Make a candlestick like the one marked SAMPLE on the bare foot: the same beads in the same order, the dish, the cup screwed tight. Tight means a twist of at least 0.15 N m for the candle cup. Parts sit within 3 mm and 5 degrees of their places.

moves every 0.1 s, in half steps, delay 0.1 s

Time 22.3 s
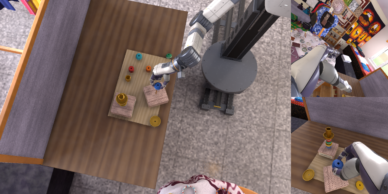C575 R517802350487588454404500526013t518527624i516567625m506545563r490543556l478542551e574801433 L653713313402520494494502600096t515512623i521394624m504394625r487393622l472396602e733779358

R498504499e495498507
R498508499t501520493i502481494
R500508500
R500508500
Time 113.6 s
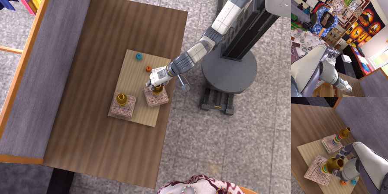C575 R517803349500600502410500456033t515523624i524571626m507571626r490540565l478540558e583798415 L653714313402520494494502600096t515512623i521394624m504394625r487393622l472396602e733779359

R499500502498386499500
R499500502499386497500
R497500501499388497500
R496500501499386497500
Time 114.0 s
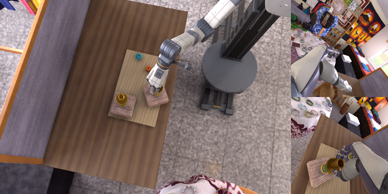C575 R517803350499600501469501405033t515523624i524571626m507571626r490540566l479539559e570794423 L653713313402520494494502600096t515512623i521394624m504394625r487393622l472396602e733779359

R498500499501386498500e434436487
R500500500501388498500
R500500500499386497500
R497500501499390497500
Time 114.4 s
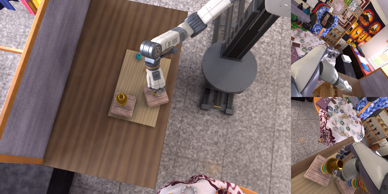C575 R517803349498600501538501407033t515523624i524571626m507571626r490540566l479539559e560784421 L653713313402520494494502600096t515512623i521394624m504394625r487393622l472396602e733779359

R497498501501408498500
R499498502501432498500
R499498502501462498500
hold
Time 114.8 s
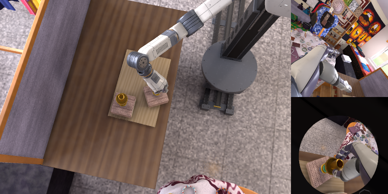C575 R517803350500600500588500452033t515523624i524571626m507571626r490540566l479539559e552765411 L653714313402520494494502600096t515512623i521394624m504394625r487393622l472396602e733779359

hold
hold
R500500500500504500500t500505500i500494500m500494500
R500500500500508500500
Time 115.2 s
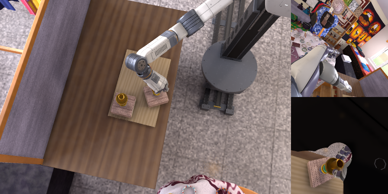C575 R517803350500600500589500455033t515523624i524571626m507571626r490540566l479539559e552764411 L653713313402520494494502600096t515512623i521394624m504394625r487393622l472396602e733779359

R500500500500516500500t500505500i500494500m500494500
R502502501500524500500t501500500i500493500m500494500
R503502499500538500500i500493500m500499500
R500502500500554500500t501507499i500497499m500497499
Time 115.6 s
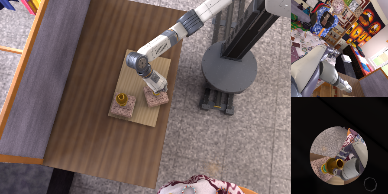C575 R517803350500600500584500446024t514526625i524564626m507565626r490540566l479539559e553768413 L653714313402520494494502600096t515512623i521394624m504394625r487393622l472396602e733779359

R498502499499580502500t501516496i499497498m499495497r500500498l500500498e532578541
R498502499499600502500t502523493i498494497m499491496r500500497
R500500500500610500500t501519494l501500497
R501500498500612500500t501519494i498491497m500490496r500500497e559572525
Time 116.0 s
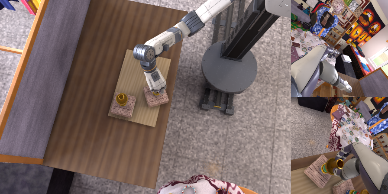C575 R517803350499600500537501407020t516529624i524563625m506565626r490540564l479539558e561786423 L653713313402520494494502600096t515512623i521394624m504394625r487393622l472396602e733779359

R501500498500614500500m500489496r500500497l501501497
R500500500500616500500r500500497
R498500499500614500500r500500497l500500498e562538480
R500498500500612500500r500501497l500500498
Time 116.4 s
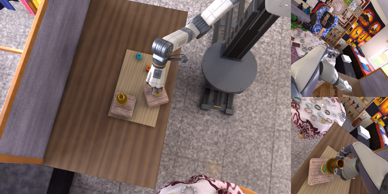C575 R517803350500600501468501405020t515529624i524563625m506565626r490540561l479540555e571795424 L653714313402520494494502600096t515512623i521394624m504394625r487393622l472396602e733779359

R500498500500614500500
R500498500502610501500
R499498502502586501500t500518494r499501498l500501499
R499498502502556501500
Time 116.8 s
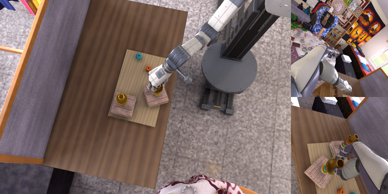C575 R517803349501600500407500463020t515529624i524563625m506565626r490541558l479540553e584798413 L653714313402520494494502600096t515512623i521394624m504394625r487393622l472396602e733779359

R501498503502542501500
R501498503502538501500r500501499l500501499
R501498503502536501500
R501498503500488500500
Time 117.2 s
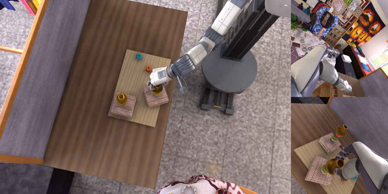C575 R517803349500600500400500493020t515529624i524563625m506565626r490542556l478541551e586796407 L652714313402520494494502600096t515512623i521394624m504394625r487393622l472396602e733779359

hold
hold
hold
hold
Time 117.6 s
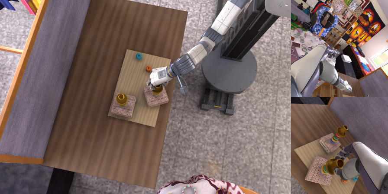C575 R517803349500600500401500485020t516529624i524563625m506565626r490542556l478542551e586797409 L652714313402520494494502600096t515512623i521394624m504394625r487393622l472396602e733779359

R501498503500512500500t499522493i499489496m499487494r500501500
R501498503500528500500t501530488i498484494m499483492
R501498503501536498500t501531488
R501498503501534498500t502532487i497484494m499482492
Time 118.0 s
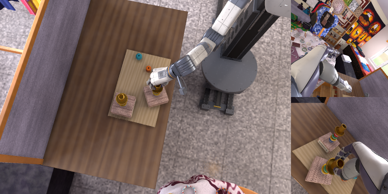C575 R517803349500600500400500497019t515529624i524562625m506565625r490543556l478542551e587795406 L652714313402520494494502600096t515512623i521394624m504394625r487393622l472396602e733779359

R501498503500522500500
hold
R501498503
hold
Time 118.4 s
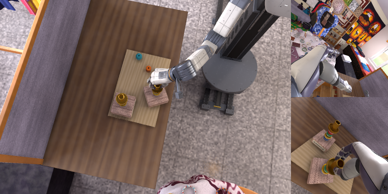C575 R517803349500600499401500510019t515529624i524562625m505565625r490543556l478542551e587794405 L652714312402520494494502600096t515512623i521394624m504394625r487393622l472396602e733779359

hold
R501498503501504498500t501528489i497486495m500483492
R501498504501508498500t500525491i497487496m500484493
R502498505501514498500t500524492i498488496m500485494
R502498507502522501500t500522492i498489496m500486494
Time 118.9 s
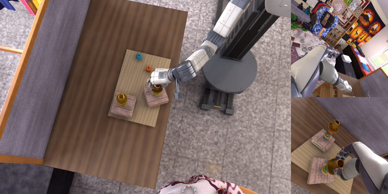C575 R517803349500600499401500513019t515529624i524562625m506565625r490543556l478542551e587794404 L652714313402520494494502600096t515512623i521394624m504394625r487393622l472396602e733779359

R502498505502538501500t499521493
R502498505501550498500i498490497m500487495
R503498503501558498500t499520494
R502498505501560498500
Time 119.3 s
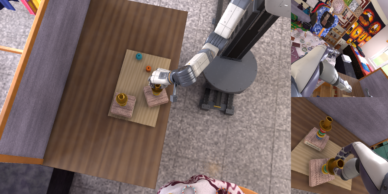C575 R517803349500600499409500542020t515529624i524562625m506565626r490543556l478542551e588788397 L652714312402520494494502600096t515512623i521394624m504394625r487393622l472396602e733779359

R502498505501560498500
R502498505501560498500
R503498503500558500500i498491497m499488495
R503498503500556500500
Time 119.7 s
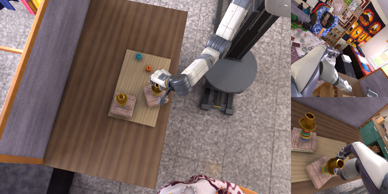C575 R517803350500600499430501572020t514528624i524562625m507565626r490543556l478542551e587781391 L652714312402520494494502600096t515512623i521394624m504394625r487393622l472396602e733779359

R505498504501536498500i498492497
R505498504501514498500
hold
hold
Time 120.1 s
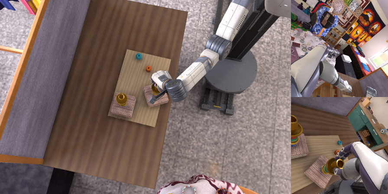C575 R516803350499600499451500587020t514528624i524562625m506565626r490543556l478542551e585775387 L652714312402520494494502600096t515512623i521394624m504394625r487393622l472396602e733779359

R501498503500500500500
hold
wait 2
R506498502501496498500t500518495i498493498m500490496
R506498502501490496500t500507498i499497499m500496498
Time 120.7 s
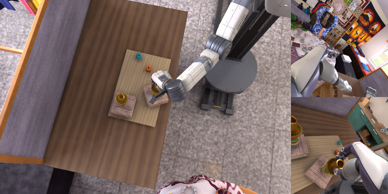C575 R516803350499600499452500588020t514528624i524562625m506565626r490543556l478542551e585774387 L652714313402520494494502600096t515512623i521394624m504394625r487393622l472396602e733779359

R506498502501484498500t500499500i500501500m500501500
R505498504501476498500t499497500i500502500m500503500
R506498502501460498500t499496500i500504500m500505500
R502500501501444498500t499495500i500507500m500505500r500499502l501498502
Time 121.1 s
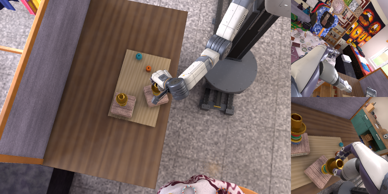C575 R517803350500600500441500581026t515525625i524565625m506567626r490543556l478542551e586777388 L652714313402520494494502600096t515512623i521394624m504394625r487393622l472396602e733779359

R500502500500420500500t500497500i500507500r500498506l501497503
R500502500500400500500t501499500r500499505l500498505
R500502500500390500500t501501500i500501500r500499503
R499500502500386500500r500500502l500500503
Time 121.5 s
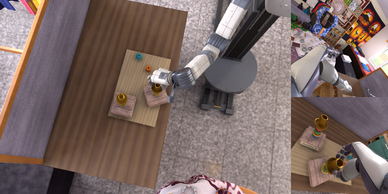C575 R517803350501600500403501524034t515522625i524572625m506571626r490541562l478539556e589792401 L653714313402520494494502600096t515512623i521394624m504394625r487393622l472396602e733779359

R499500502500386500500r500500502e475542576
R500500500500386500500r500500502l501500502
R498500499498388499500r500500502
R498500499499386497500r500500502l501500502
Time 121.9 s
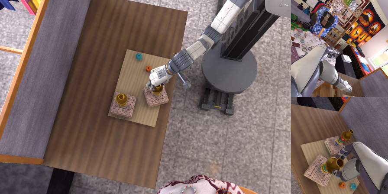C575 R517803350500600501410500456033t515523625i524571625m506571626r490541564l479539558e585798412 L653713313402520494494502600096t515512623i521394624m504394625r487393622l472396602e733779359

R497500501499386497500
R499500502499386497500r500499501l500500501
R499500502499386497500r500499501
R498500499499386497500
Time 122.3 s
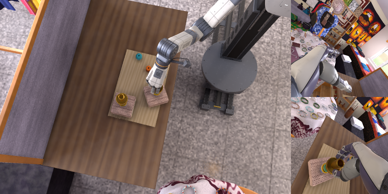C575 R517803350499600502479501402033t515523625i524571625m506571626r490540566l479539560e570794423 L653713313402520494494502600096t515512623i521394624m504394625r487393622l472396602e733779359

R498500499499386497500e434436489
R498500499499386497500
R500498500499386497500
R497498501501392498500
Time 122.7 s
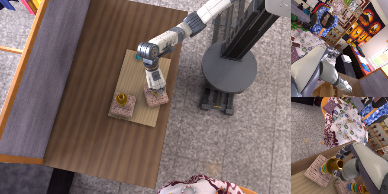C575 R517803350499600501556501417033t515523625i524571625m506571626r490540566l479539560e557780419 L653714313402520494494502600096t515512623i521394624m504394625r487393622l472396602e733779359

R499498502501408498500
R499498502501430498500
R500498500499462497500
hold
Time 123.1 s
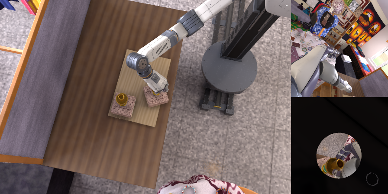C575 R517803350500600500589500454033t515523625i524571625m506571626r490540566l479539560e552764411 L653714313402520494494502600096t515512623i521394624m504394625r487393622l472396602e733779359

R499500502500498500500
hold
hold
R499502497500504500500t500506500i500495500m500494500
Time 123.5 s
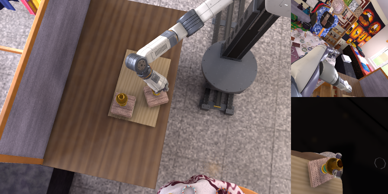C575 R517803350500600500590500455033t515523625i524571625m506571626r490540566l479539560e552764411 L653713313402520494494502600096t515512623i521394624m504394625r487393622l472396602e733779359

R499502497500510500500
R498502499500516500500t500506500i500495500m500494500
R498500499500524500500t500501500i500495500m500494500
R500502500500538500500t500501500i499499500m500499500
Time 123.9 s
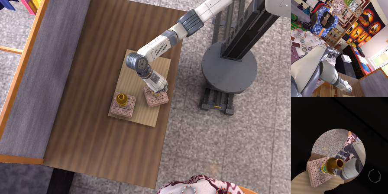C575 R517803350500600500586500448024t515527625i524567626m506566626r490540566l479539560e552766412 L653714313402520494494502600096t515512623i521394624m504394625r487393622l472396602e733779359

R500502500500554500500t501509498i499496499m500496498r500500499l500500499
R500502500500580500500t502517495i499494498m500494496r500500497l501500497e530578540
R500500500500600500500t504522493i499491497m500491496
R502500501500612500500r500500497l501501497
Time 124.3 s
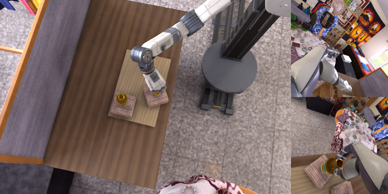C575 R516803350500600501546501411020t514529624i524565625m506564625r490540564l479539557e558781420 L652713313402520494494502600096t515512623i521394624m504394625r487393622l472396602e733779359

R503500499500612500500i498490497m499490496r500500497l501500497e560578528
R503500499499614502500r500500497l500500498
R503498499499614502500r500500497l500500498
R501498496500614500500e564538480
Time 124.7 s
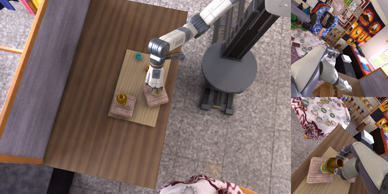C575 R516803350500600500478501402020t514529624i524565625m506563625r490540561l479539555e567793424 L653714313402520494494502600096t515512623i521394624m504394625r487393622l472396602e733779359

R501498496500614500500t503520494m500491497r500501497l500501498
R501498496502612501500
R501498496501610503500
R501498496501584503500r499501499l500501499
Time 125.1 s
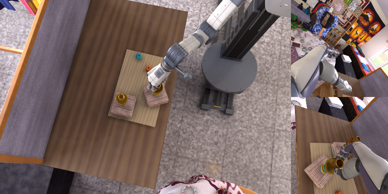C575 R517803350501600500415501447020t514529624i524565625m506563625r491541558l479540552e579799418 L653713313402520494494502600096t515512623i521394624m504394625r487393622l472396602e733779359

R499498496501556503500
R499498496502540501500
R499498497502538501500r500501499l500501499
R499498496502538501500
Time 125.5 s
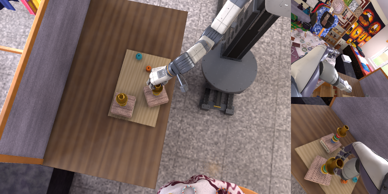C575 R517803350500600499401500489020t514528624i523565625m506563625r490541557l478541552e585797409 L653713313402520494494502600096t515512623i521394624m504394625r487393622l472396602e733779359

R500500500500498500500
hold
hold
R499500497
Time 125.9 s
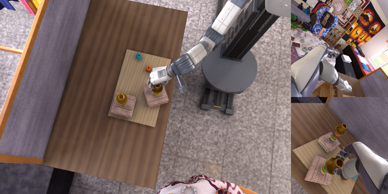C575 R517803350500600499401500488020t515528625i523565625m506563625r490542556l478542551e586797410 L653713313402520494494502600096t515512623i521394624m504394625r487393622l472396602e733779359

hold
Rt502522493i499490497r500501500
R501500498500510500500t503532487i498485495m500487494
R501500498502524501500t504534485i498483494m500486493
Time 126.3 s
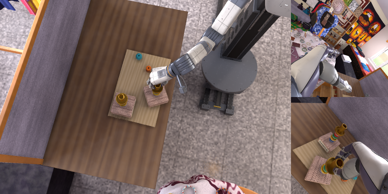C575 R517803350500600499401500489020t515528624i524565625m506563625r490542556l478542551e586797409 L653713313402520494494502600096t515512623i521394624m504394625r487393622l472396602e733779359

R499500497502534501500t504535485m499485493
R499500497502536501500t505534486m499485493
R499500497500528500500
hold
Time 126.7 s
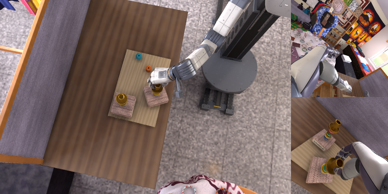C575 R517803350500600500401500513019t513529624i524564625m506563625r490543556l478542551e587794404 L653714313402520494494502600096t515512623i521394624m504394625r487393622l472396602e733779359

R498500499500504500500
hold
hold
R499500497500504500500t506532487m500486494
R497500497500508500500t506529489i497486496m500487495
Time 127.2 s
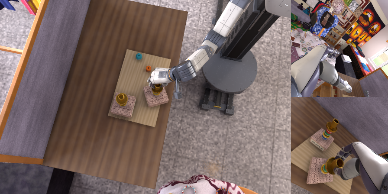C575 R517803350500600500401500514019t513529624i524564625m506563625r490543556l478542551e587794404 L653713313402520494494502600096t515512623i521394624m504394625r487393622l472396602e733779359

R498500495500516500500t505527490i497487496m499488495
R496500492500524500500t505526491i498488496m499489495
R496500494500538500500t505525492m499490496
R498500495500554500500t506524492i499489496
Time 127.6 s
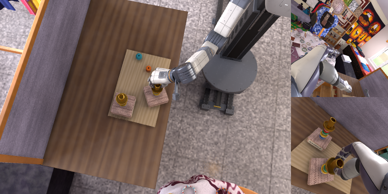C575 R517803350500600500404500528019t513529624i524564625m506563625r490543556l478542551e588791400 L653713313402520494494502600096t515512623i521394624m504394625r487393622l472396602e733779359

R498500495500578500500t506524492
R498500495500594500500t507523492i498490497m500491496
R498500495502588501500
R497500497502568501500
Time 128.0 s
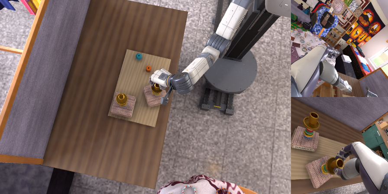C575 R517803350500600500433500574020t513529624i524564625m505563625r490543556l478542551e586779389 L653713313402520494494502600096t515512623i521394624m504394625r487393622l472396602e733779359

R497500497500538500500t506522493
hold
R497500497500504500500
Rt506521493
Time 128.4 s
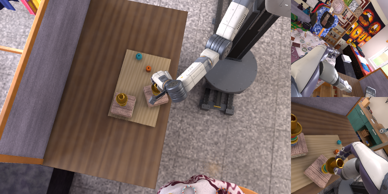C575 R517803350500600500452500588020t514529624i524565625m505563625r490543556l478542551e584774386 L653713313402520494494502600096t515512623i521394624m504394625r487393622l472396602e733779359

hold
hold
R498502499
hold
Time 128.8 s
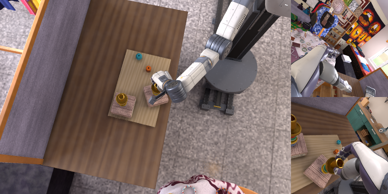C575 R517803350500600501452500588020t514529624i524565625m506563625r490543556l478542551e584773386 L653713313402520494494502600096t515512623i521394624m504394625r487393622l472396602e733779359

hold
hold
R498502499
hold
hold
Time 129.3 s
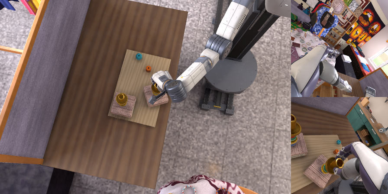C575 R517803350500600500452500588020t515529624i524565625m506563625r490543556l478542551e584774386 L653713313402520494494502600096t515512623i521394624m504394625r487393622l472396602e733779359

hold
R496500499500496500500t503515496i499492498m500494498
R495500496500490500500t501504499i500498499m500498499
R495500496500484500500t500499500i500501500m500501500
R495500496498476499500t500497500i500503500m500503500
